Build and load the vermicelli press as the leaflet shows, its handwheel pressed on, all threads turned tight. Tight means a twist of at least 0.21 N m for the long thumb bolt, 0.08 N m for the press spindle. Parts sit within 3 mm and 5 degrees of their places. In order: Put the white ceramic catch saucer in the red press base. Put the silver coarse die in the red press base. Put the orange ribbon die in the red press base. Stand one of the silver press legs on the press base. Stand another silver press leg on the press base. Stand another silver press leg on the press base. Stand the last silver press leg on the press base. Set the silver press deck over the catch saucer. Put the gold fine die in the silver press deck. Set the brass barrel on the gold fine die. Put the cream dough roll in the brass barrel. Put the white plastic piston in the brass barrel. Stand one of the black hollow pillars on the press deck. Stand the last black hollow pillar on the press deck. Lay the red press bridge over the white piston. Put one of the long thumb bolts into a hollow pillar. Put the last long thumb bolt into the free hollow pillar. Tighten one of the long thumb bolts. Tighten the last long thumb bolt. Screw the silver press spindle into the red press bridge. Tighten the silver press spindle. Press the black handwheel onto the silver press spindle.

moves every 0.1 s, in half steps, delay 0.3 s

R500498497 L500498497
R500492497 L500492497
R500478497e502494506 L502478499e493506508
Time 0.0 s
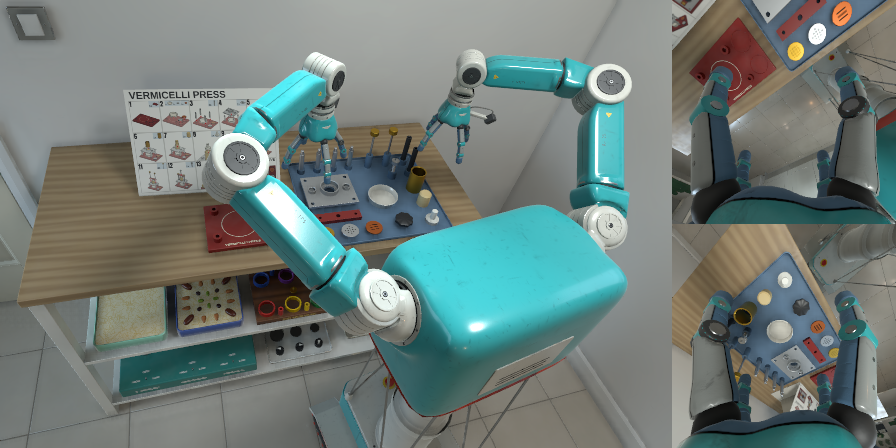C547 R592666488500600500408500460126t500427623i572500623m500572623r428500623e662609470 L505659450500600500591500540126t500573623i573500623m500427623r427500623e471617387

R502462499e504484509 L502460499e491500514
R502450499e504474509 L502450499e492490513
R502442499e502470506 L500444497e497482512
R500446497e501470504 L500448497e499478508
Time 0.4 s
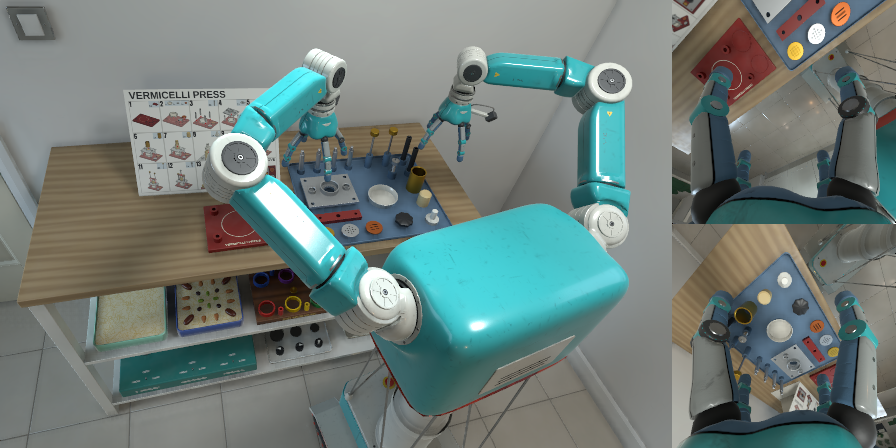C547 R592663488500600500408500460126t500427623i572500623m500572623r428500623e663609470 L505656450500600500591500540126t500573623i573500623m500427623r427500623e471617388

R500456497e501470504 L502456499e499476506
R500460497e501472504 L502458499e499476506
R502460499e501472504 L502460499e498478507
R502464499e500476507 L500462497e498480507
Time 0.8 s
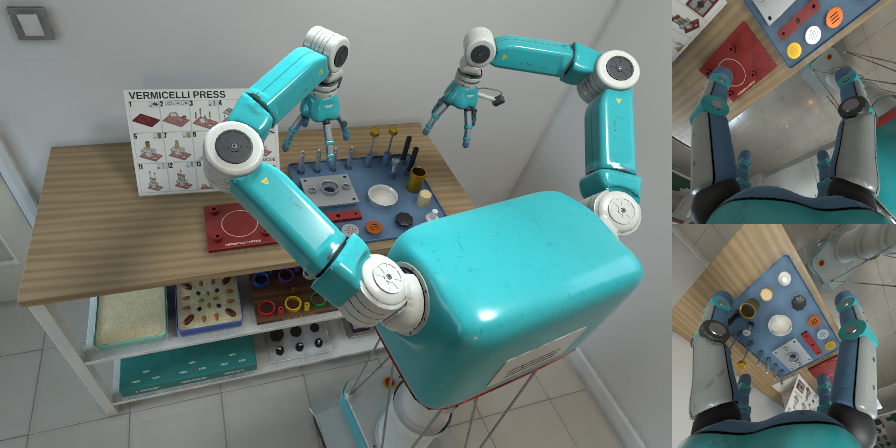C547 R592652488500600500408500460126t500427623i572500623m500572623r428500623e663603471 L505645450500600500591500540126t500573623i573500623m500427623r427500623e470614391

R499470498e500478510 L502470499e495484506
Re500494510 Le496498508
hold
hold
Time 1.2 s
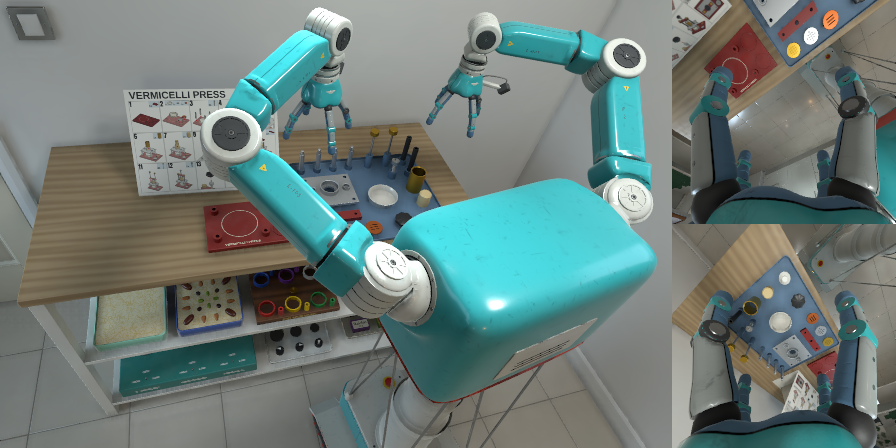C547 R592645488500600500408500460126t500427623i572500623m500572623r428500623e663597472 L505637450500600500591500541126t500573623i573500623m500427623r427500623e470609392

L500494497
hold
hold
R502496499 B500500503
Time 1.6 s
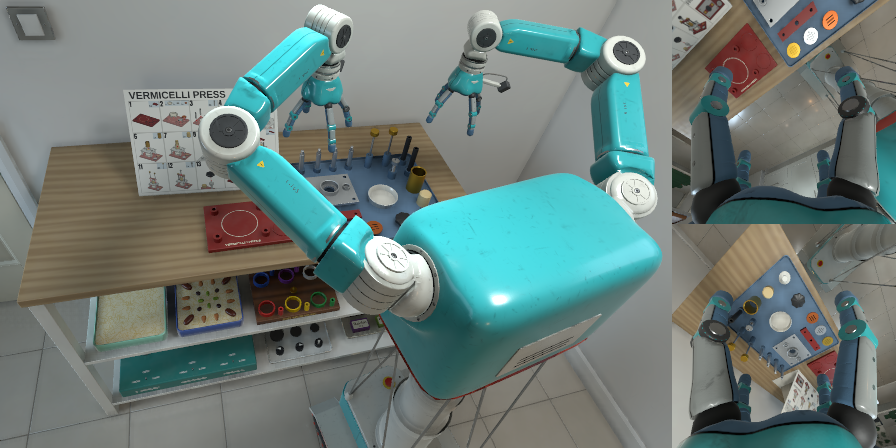C547 R592644488500600500408500460126t500427623i572500623m500572623r428500623e663596474 L505637450500600499591501540126t500573623i573500623m500427623r427500623e470609393

B500500509
B500500518
B500500526
R499496496 L499496496 B500501532
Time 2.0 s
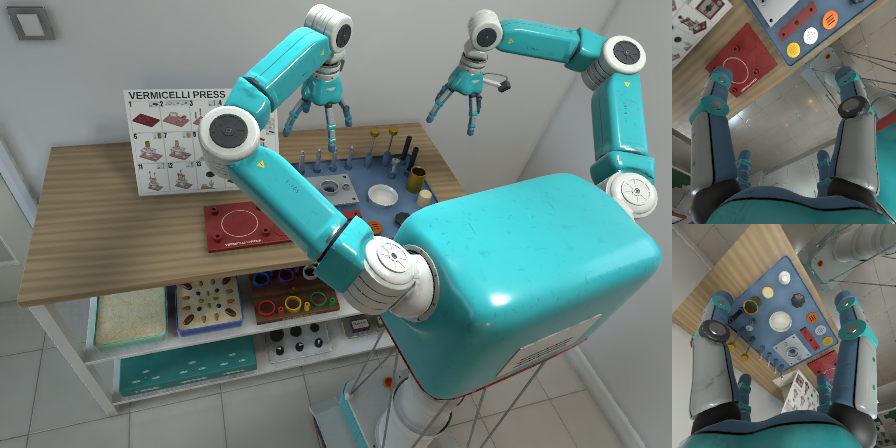C547 R592644488500600500408500460126t500427623i572500623m500572623r428500623e663596474 L505637450500600499591501541126t500573623i573500623m500427623r427500623e470608393

B500502539
B500504545
B500505550
R497498500 L499498498 B500507555
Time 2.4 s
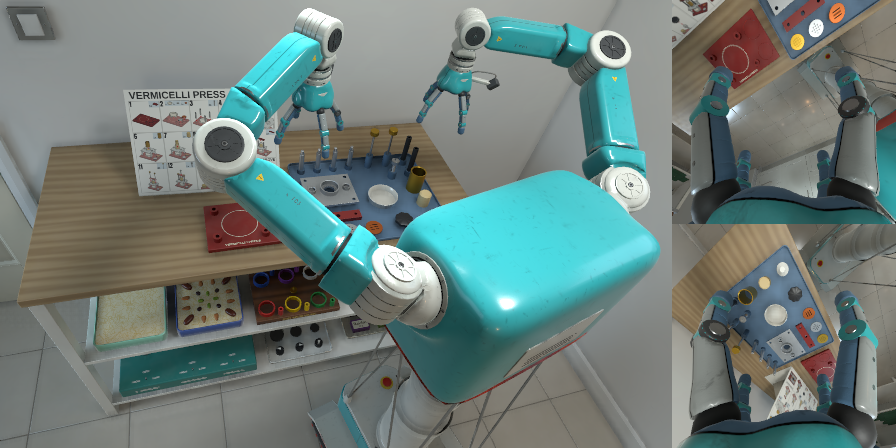C547 R583644487500600500412500453126t500427623i572500623m500572623r428500623e657596478 L500637442500600500588501548126t500573623i573500623m500427623r427500623e469608385

B500509560
B500511565
B501513570
B502515575
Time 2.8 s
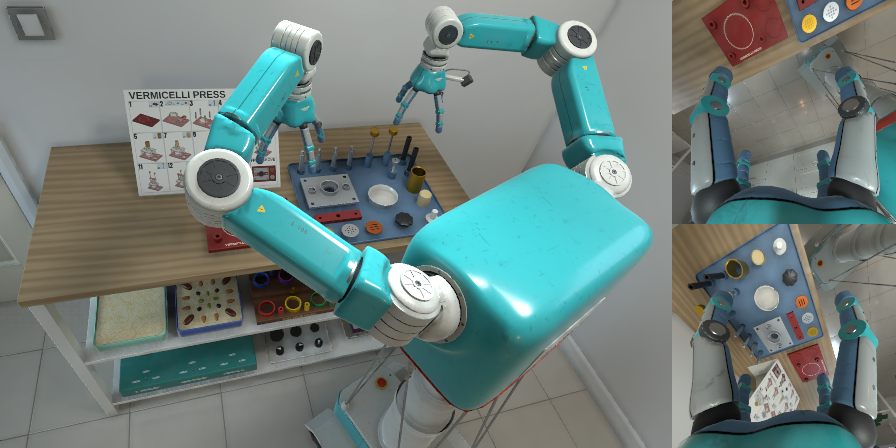C547 R566644485500600500420500440126t500427623i572500623m500572623r428500623e641596487 L491637427500600499579501561126t500573623i573500623m500427623r427500623e469608366

R499498498 L499498498 B502517577
B503520577
B503523578
B504525576
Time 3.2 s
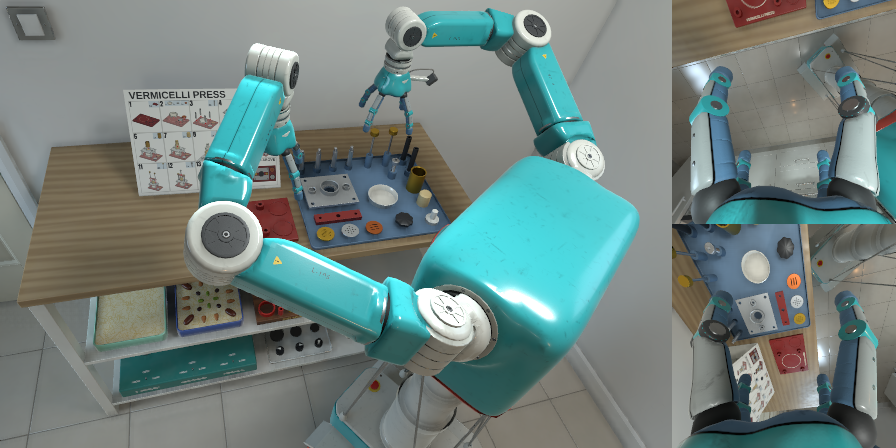C547 R544644476500600500435500424126t500427623i572500623m500572623r428500623e617596494 L483637404500600499564501577126t500573623i573500623m500427623r427500623e474608341

B503528572
B503531571
L500498500 B503534568
R499498498 B502537566
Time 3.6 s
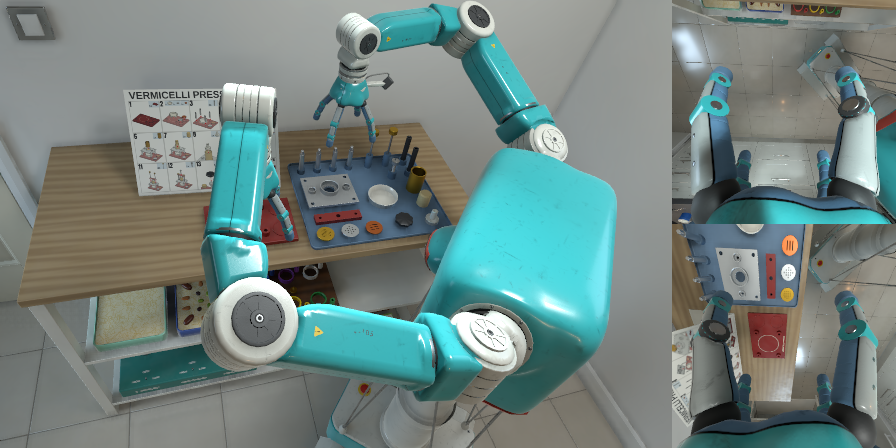C547 R518644461500600500457500410126t500427623i572500623m500572623r428500623e586596497 L478637375500600499542500591126t500573623i573500623m500427623r427500623e486609313

B502540561
B501543558
B501546554
B500548550
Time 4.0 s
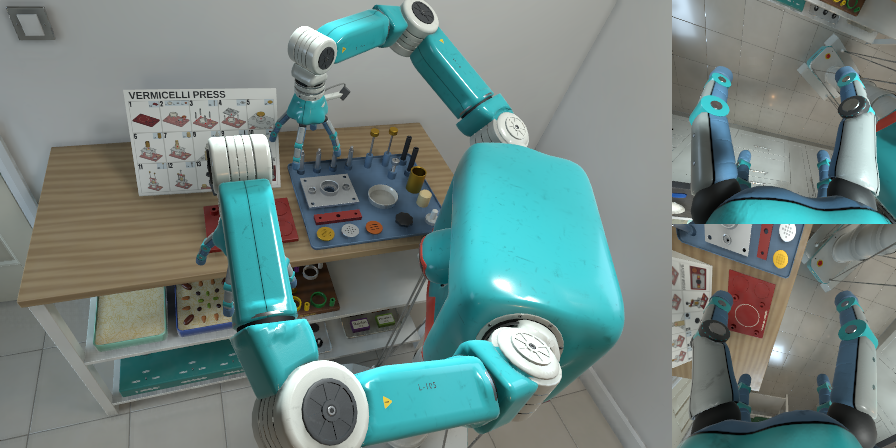C547 R497644441500600500481500402126t500427623i572500623m500572623r428500623e553596493 L480637348500600500518500598126t500573623i573500623m500427623r427500623e504609289

B500551546
B500553541
B499556535
B499558529
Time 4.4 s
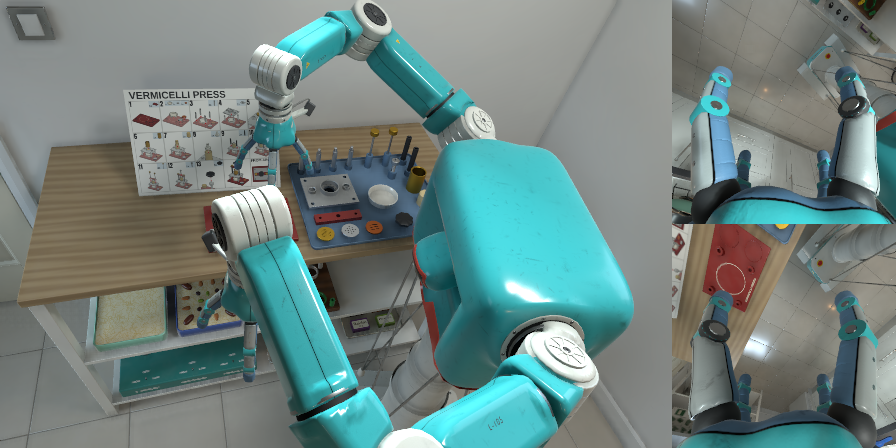C547 R483644420500600500503500400126t500427623i572500623m500572623r428500623e526596482 L487637325500600500496500600126t500573623i573500623m500427623r427500623e524609272

B498560523
R501498502 B498562516
B497563514
B497565508
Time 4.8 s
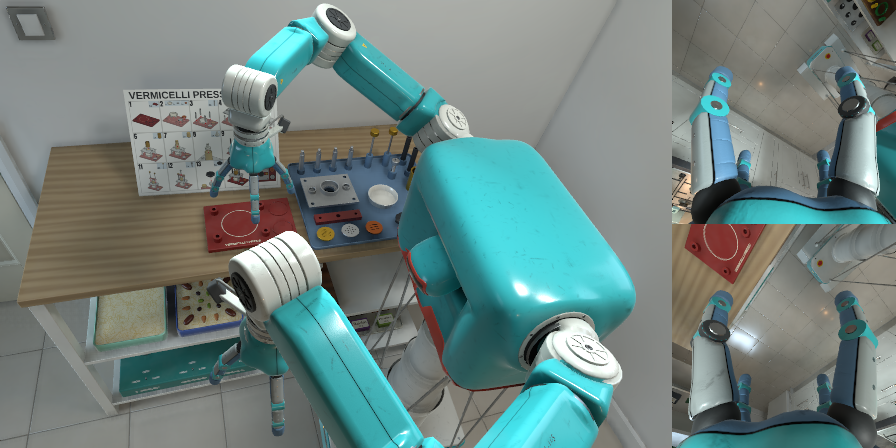C547 R476644403500600500519500402126t500427623i572500623m500572623r428500623e506596470 L494637310500600500480500598126t500573623i573500623m500427623r427500623e540609263

B496566500
B495566502
L504496505
hold
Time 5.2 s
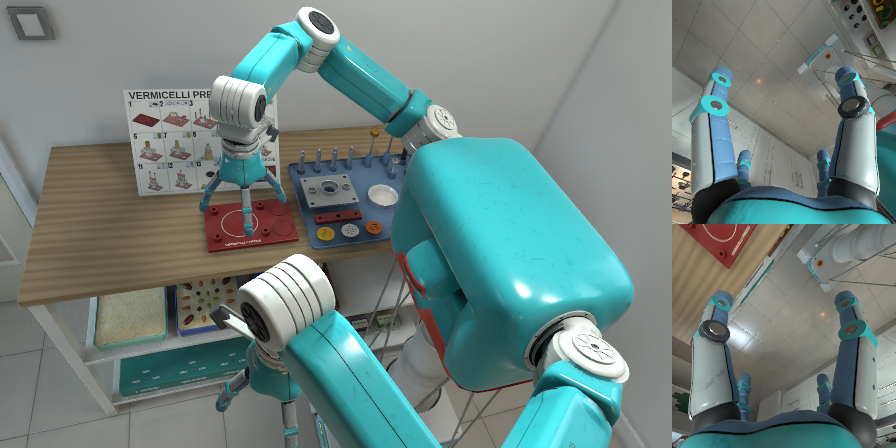C547 R473644396500600500524500403126t500427623i572500623m500572623r428500623e498596464 L496637304500600500475500597126t500573623i573500623m500427623r427500623e547609260

hold
hold
hold
hold
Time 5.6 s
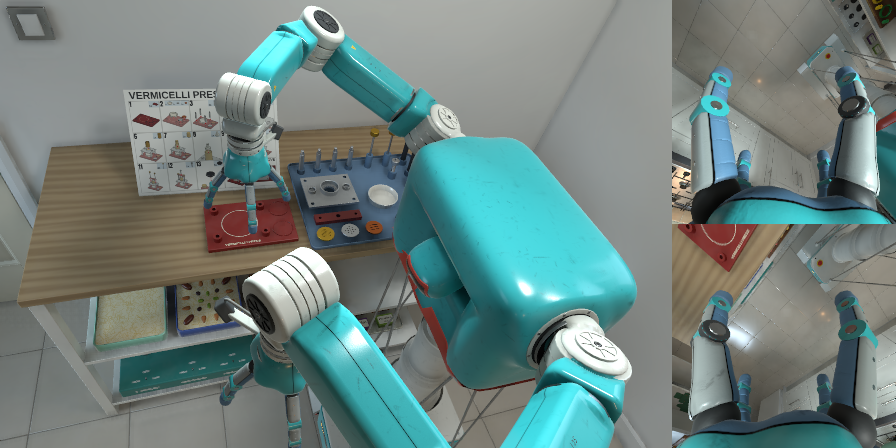C547 R474644396499600500526500403126t500427623i572500623m500572623r428500623e500596465 L499636304500600499474501597126t500573623i573500623m500427623r427500623e547608261

hold
hold
hold
L498500494
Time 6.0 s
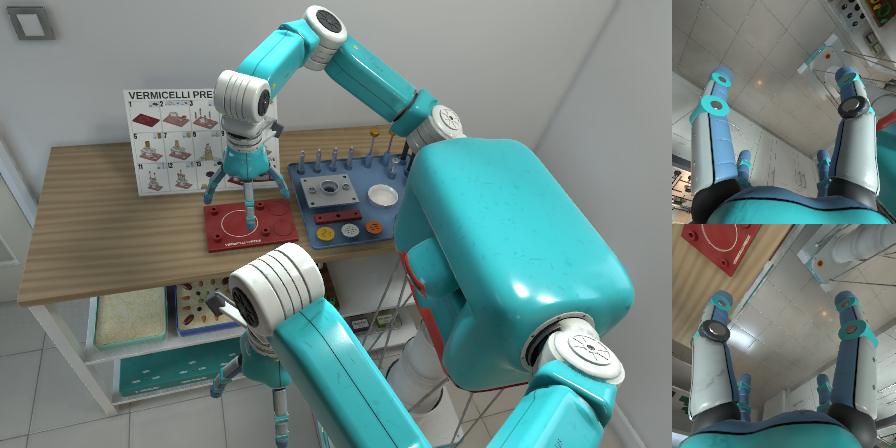C547 R475644401500600500520500402126t500427623i572500623m500572623r428500623e503596467 L495637309501600499479501598126t500573623i573500623m500427623r427500623e544609261

B501501484
L501496509 B506501474
B518499493
B532499508
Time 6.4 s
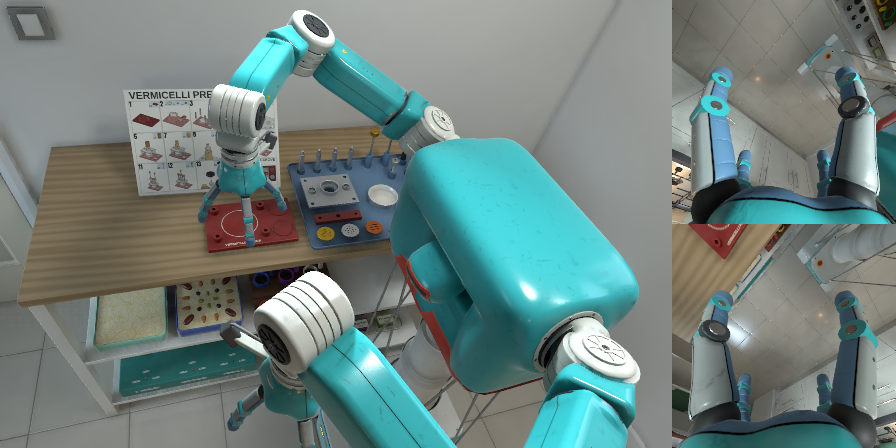C547 R473644391500600500528500404126t500427623i572500623m500572623r428500623e496596460 L500637300500600500471500596126t500573623i573500623m500427623r427500623e553608258

B543497493
B552497493
B559496496
B563496499
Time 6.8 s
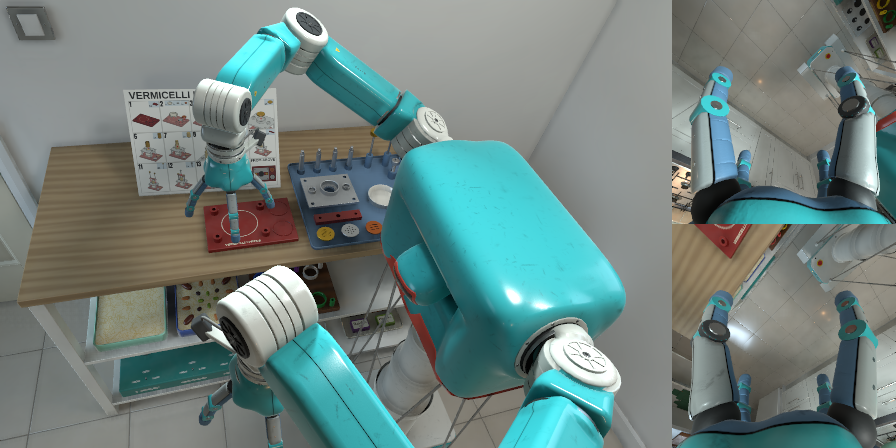C547 R465644390499600500526500403126t500427623i572500623m500572623r428500623e491596460 L489637299500600500474500596126t500573623i573500623m500427623r427500623e542608257

B564496503
B564497506
B560497508
B554497508
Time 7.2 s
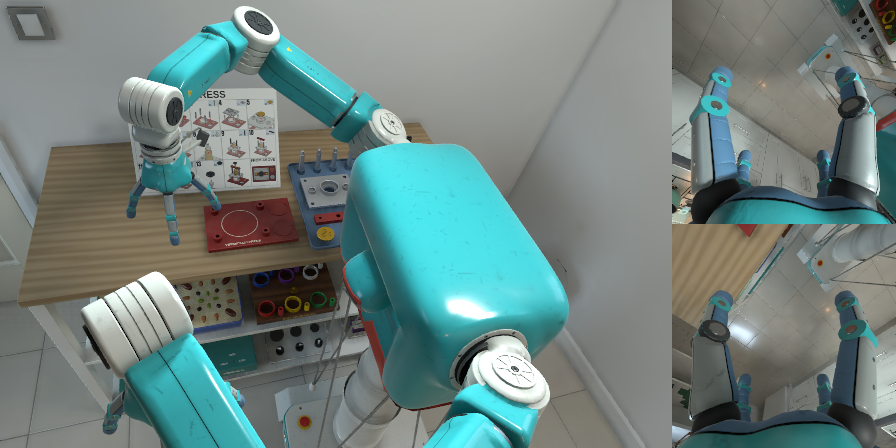C547 R440644388500600500523500403126t500427623i572500623m500572623r428500623e469596456 L462637295500600500476500597126t500573623i573500623m500427623r427500623e515608252

B544497508
B534498509
B522498511
B510498511
